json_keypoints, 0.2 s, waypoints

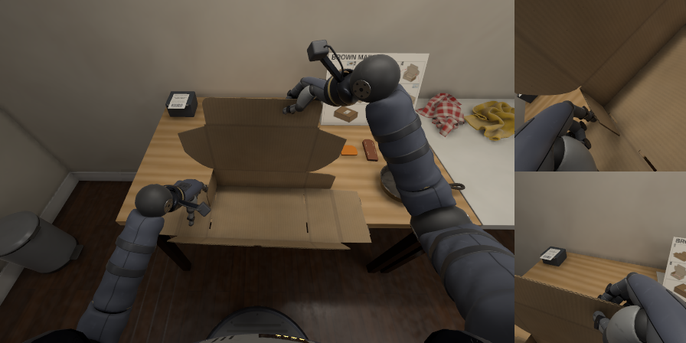R 576 -72 1123, 3 57 -82, 100 -4 1, 0, tips 18 52 117, 21 64 125, 4 63 125, -12 63 122, -27 63 110. L 464 183 860, 1 1 -100, -97 24 -1, 72, tips 15 12 123, 15 -106 123, 6 -44 74, -10 -40 66, -22 -40 59. Base. Head 0 52. Camera 124 0 1463, 62 0 -79, 0 -100 0
{"right": {"points": [572.5, -140.2, 1221.4, 566.3, -71.5, 1122.7, 586.3, -72.2, 1122.9], "thumb": [17.8, 52.1, 117.4], "index": [21.4, 63.5, 124.9], "middle": [3.9, 62.7, 124.6], "ring": [-12.3, 62.9, 121.6], "little": [-27.0, 62.9, 110.1]}, "left": {"points": [463.0, 182.0, 979.9, 419.3, 193.4, 859.6, 508.4, 171.9, 860.2], "thumb": [15.3, 11.9, 123.1], "index": [14.9, -106.0, 123.3], "middle": [6.0, -43.6, 74.4], "ring": [-10.1, -40.1, 66.1], "little": [-21.7, -39.6, 59.4]}, "base": [0.0, 0.0, 0.000], "head": [0.001, 0.906]}

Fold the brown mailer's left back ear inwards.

{"right": {"points": [574.7, -141.2, 1216.9, 567.0, -71.7, 1118.8, 587.0, -72.4, 1118.9], "thumb": [19.8, 74.9, 101.5], "index": [20.6, 49.2, 119.3], "middle": [4.6, 47.7, 117.6], "ring": [-12.6, 60.1, 120.5], "little": [-27.5, 61.1, 109.2]}, "left": {"points": [473.8, 142.3, 979.9, 429.9, 153.5, 859.9, 517.9, 131.7, 859.9], "thumb": [15.3, 12.0, 123.3], "index": [15.5, -104.6, 123.7], "middle": [6.0, -43.6, 74.7], "ring": [-10.2, -40.0, 65.3], "little": [-21.3, -38.7, 58.7]}, "base": [0.0, 0.0, -0.001], "head": [-0.015, 0.907]}
